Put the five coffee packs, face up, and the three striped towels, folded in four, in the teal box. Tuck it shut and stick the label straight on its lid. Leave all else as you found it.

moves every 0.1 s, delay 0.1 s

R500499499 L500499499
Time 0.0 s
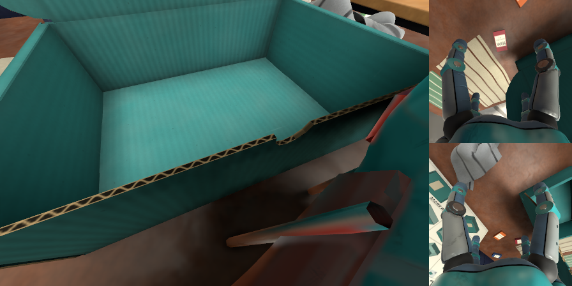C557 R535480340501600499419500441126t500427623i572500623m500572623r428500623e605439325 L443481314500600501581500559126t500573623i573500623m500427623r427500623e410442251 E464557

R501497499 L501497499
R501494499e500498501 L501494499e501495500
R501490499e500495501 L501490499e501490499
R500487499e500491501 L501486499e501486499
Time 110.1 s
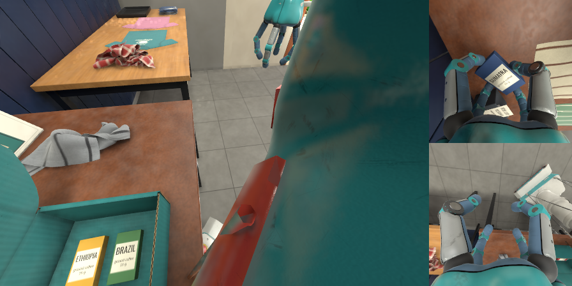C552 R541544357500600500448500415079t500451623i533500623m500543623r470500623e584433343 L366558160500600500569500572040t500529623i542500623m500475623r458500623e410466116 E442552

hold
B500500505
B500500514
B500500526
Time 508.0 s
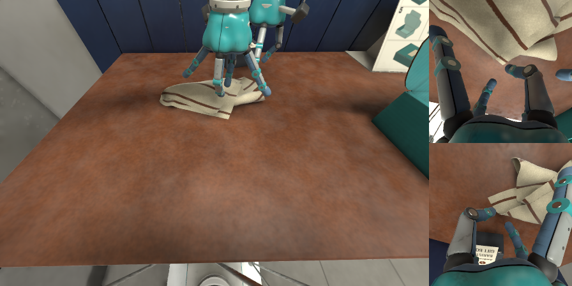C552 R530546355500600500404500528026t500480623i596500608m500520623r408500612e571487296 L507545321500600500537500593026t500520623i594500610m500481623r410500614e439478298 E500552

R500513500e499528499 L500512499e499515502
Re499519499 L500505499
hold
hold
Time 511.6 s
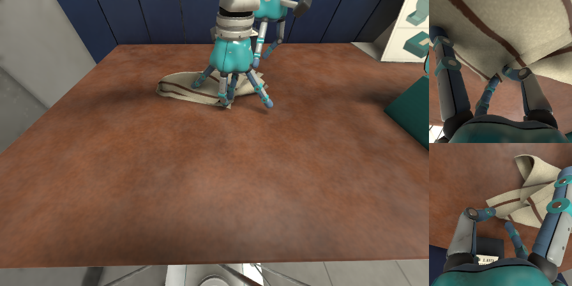C552 R530543356500600500404500528026t500480623i596500608m500520623r408500612e570489295 L509553323500600500543500590011t500512623i594500611m500488624r404500609e444482297 E500552

Lt500499500m500504499
L500501500t500492497i502500498m500509495r501500500
Lt500487493i499500501m500516489r503500503
Lt500484491i496500503m500520485r506500505
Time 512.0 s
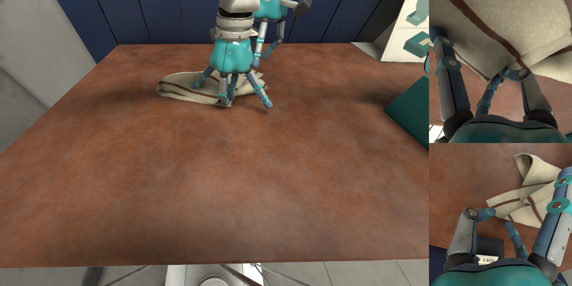C552 R530543356500600500404500528026t500480623i596500608m500520623r408500612e570489295 L509554323500600500543500590000t500507621i593500612m500497620r406500611e444482297 E500552

Li495500504m500515489r506500505
L500500499t500490495i494500504r506500504
L500501499t500490494i495500504r505500503
Li495500503r504500503
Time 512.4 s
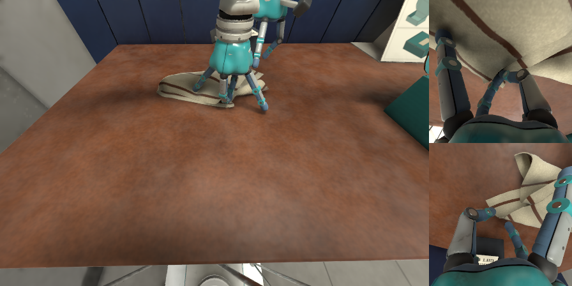C552 R530543356500600500404500528026t500480623i596500608m500520623r408500612e570489295 L509554323500600500543500590000t500506621i588500616m500498619r414500616e444482297 E500552

L500501499i495500503r506500503
hold
Li495500503r503500502
Li495500503r505500502
L500502499
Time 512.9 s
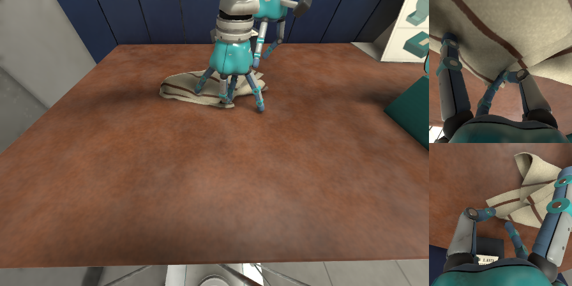C552 R530543356500600500404500528026t500480623i596500608m500520623r408500612e570489295 L509554323500600500543500590000t500506620i583500618m500498619r418500619e444482297 E500552

Lr503500501
L500501499r502500501
hold
hold
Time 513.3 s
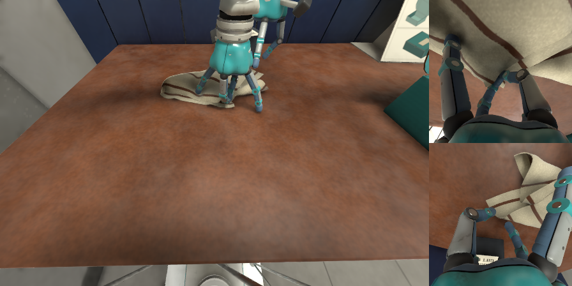C552 R530543356500600500404500528026t500480623i596500608m500520623r408500612e570489295 L509554323500600500543500590000t500506620i582500619m500498619r423500621e444482297 E500552

hold
hold
hold
hold
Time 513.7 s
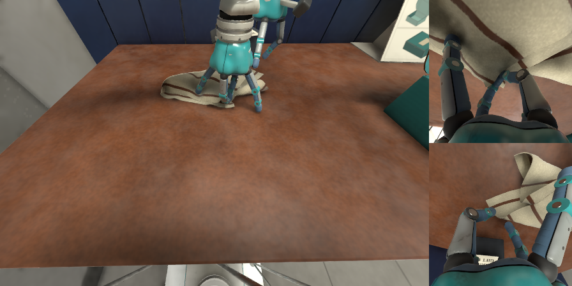C552 R530543356500600500404500528026t500480623i596500608m500520623r408500612e570489295 L509554323500600500543500590000t500506620i582500619m500498619r424500622e444482297 E500552

hold
hold
hold
hold
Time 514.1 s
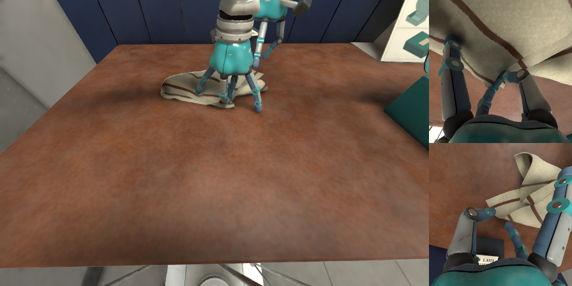C552 R530543356500600500404500528026t500480623i596500608m500520623r408500612e570489295 L509554323500600500543500590000t500506620i582500619m500498619r424500622e444482297 E500552

hold
hold
hold
L500497499500501499500
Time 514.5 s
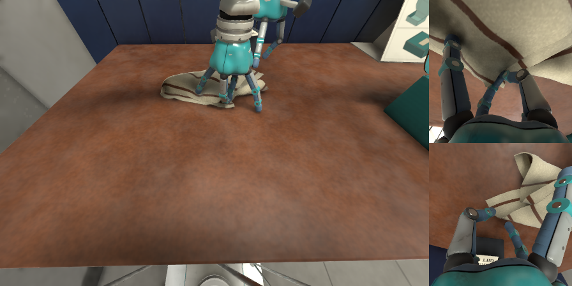C552 R530543356500600500404500528026t500480623i596500608m500520623r408500612e570489295 L509554323500600500543500590000t500506620i582500619m500498619r424500622e444482297 E500552

L499493499
L499488500500502500500
L499484500500503500500
L497481499500504500500
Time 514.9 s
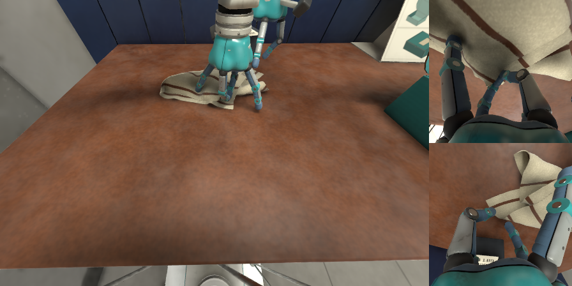C552 R530543356500600500404500528026t500480623i596500608m500520623r408500612e570489295 L509551323500600500545500589000t500506621i580500620m500498619r424500622e443480298 E500552

L495480500500506500500
L492481502500508500500i499500500
L488483503500510500500
L485485504500510500500i499500500
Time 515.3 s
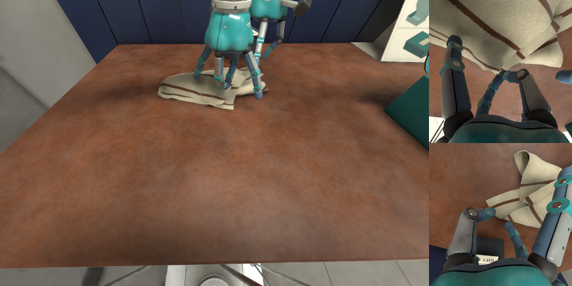C552 R530543356500600500404500528026t500480623i596500608m500520623r408500612e570489295 L506543324500600500554500584000t500506621i579500621m500498619r424500622e438475299 E500552

L487489503500508500500t500500502i518500488m500497504r479500487
L494494501
L499498500500501500500t500498502m500499504
Lt500496500m500502501
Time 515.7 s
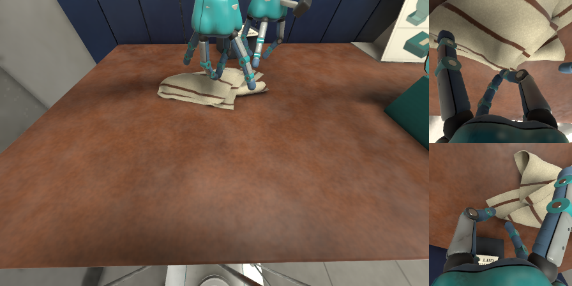C552 R530543356500600500404500528026t500480623i596500608m500520623r408500612e570489295 L502540325500600500562500579000t500507623i593500611m500495623r408500612e435474299 E500552

Lt500495498m500506497r498500499
R500498499500501500500t500495500m500505500 L499498499t500494496i500500499m500509494r501500500
R501497497500504500500 L497497497500499500500t500500498m500502497r501500501
R502495495500507500500 L494495495500498500500t500508499i501500499m500492499r499500499
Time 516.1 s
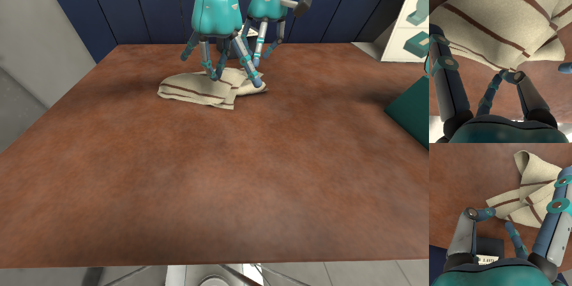C552 R530543355500600499404500529031t500478623i596500608m500522623r408500612e571489295 L502540325500600500562500579000t500506623i595500610m500496623r406500610e434473299 E500552

R503494493500510500500 L491494494500497500500t500511500i502500498m500486501
R503493491500512500500 L489493493500496500500t500510501i502500498
R503492489500515500500 L488492491500495500500i503500497
R504492488500517500500 L487492490500495500500i502500498
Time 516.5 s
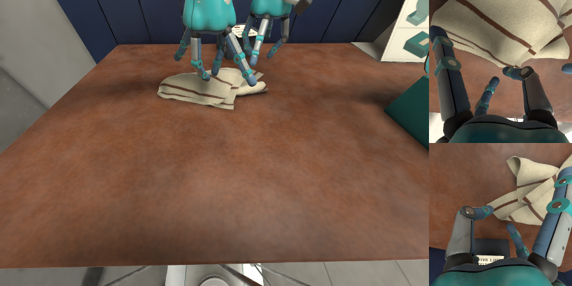C552 R532541352500600500410500544036t500475623i596500608m500524623r408500612e575492294 L498538322500600500557500582019t500517623i593500611m500485623r405500610e428472300 E500552

R504493488500517501500 L487493490500495500500
R502494488500517501500 L488494491500495500500
R502496488500517500500 L489495491500495500500i502500498
R501497488500517500500 L490496491500495500500
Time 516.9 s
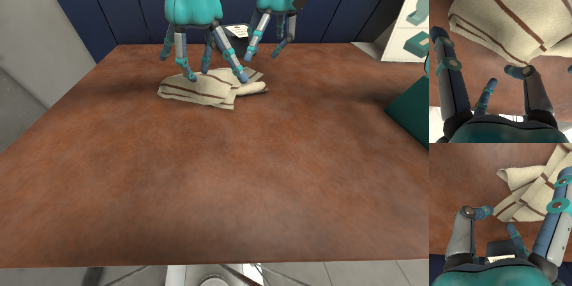C552 R533539348500600500425500566036t500475623i596500608m500524623r408500612e579495293 L492535319500600500551499586022t500518623i592500612m500482624r405500610e422470299 E500552

R501498488500518500500 L491497491500495501500i502500498
R500499488500518500500 L491498491500496501500i502500498
R500500488500517501500e508504497 L491499492500496500500i502500498
R500500488500517501500e511499499 L492499492500495500500
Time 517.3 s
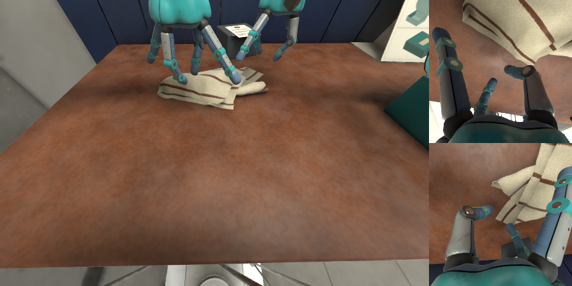C552 R533539343500600500446500584036t500475623i596500608m500524623r408500612e582498291 L488535315500600500545500589022t500518623i591500613m500482624r405500610e417470299 E500552

R501501488500517500500e510499499 L493499492500495500500
R500502488500517500500e509500498 L493500492499495500500i504500497
R499502488500517500500e509499498 L494500492499496500500
R499503488499517501500e508500498 L495500493500496500500
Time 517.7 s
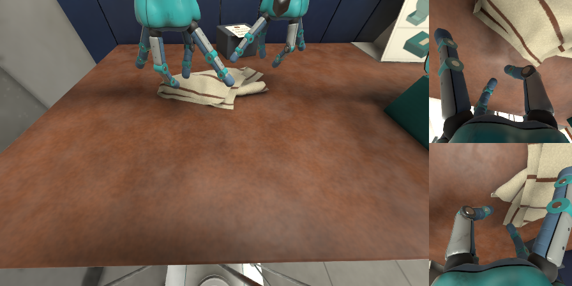C552 R533540338500600501470500595036t500475623i596500608m500524623r408500612e587498290 L485535312500600500538500593022t500518623i591500613m500482624r405500610e414470298 E500552

R499503490499515501500e505503498 L496501494501496500500i503500497
R499502492500512500500 L497501495500497500500i503500497
R499502494500509500500 L498500496500498500500i503500497
R500501496500506500500 L498499497
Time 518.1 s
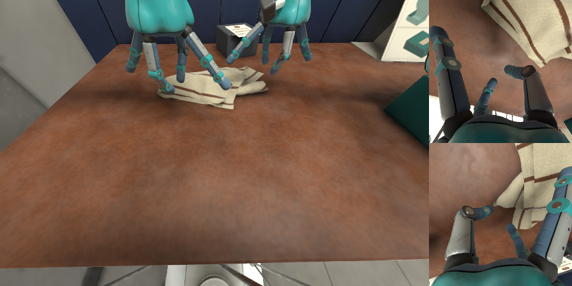C552 R533541334500600500490500600036t500475623i596500608m500524623r408500612e588499289 L483536310500600500533500594022t500518623i593500611m500482624r405500610e412470298 E500552

R500500497 L499499498
hold
hold
R500501499
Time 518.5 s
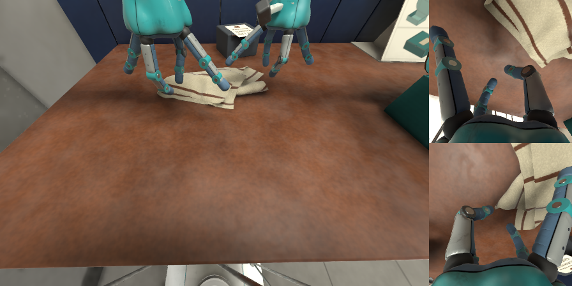C552 R533542333500600500494500600036t500475623i596500608m500524623r408500612e588500289 L483536309500600500533500595022t500518623i593500611m500482624r405500610e412470298 E500552

R500505498
R500508498
R499511499
R499514498
